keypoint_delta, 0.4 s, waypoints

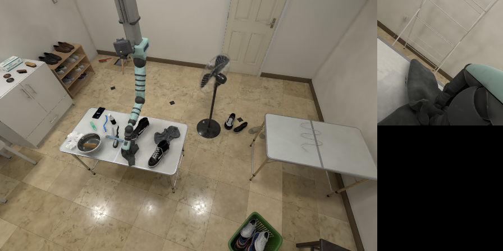R -560 1537 812, -4 98 -20, -19 -21 -96, 4, tips 15 36 125, 21 55 126, 5 56 125, -12 43 56, -28 40 51. Base. Camera 1563, 1 80 60, 100 -1 0

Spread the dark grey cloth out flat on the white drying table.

R488500478499499496501501504t504536481i498480491m500484491r500499501l500500500 B500500500
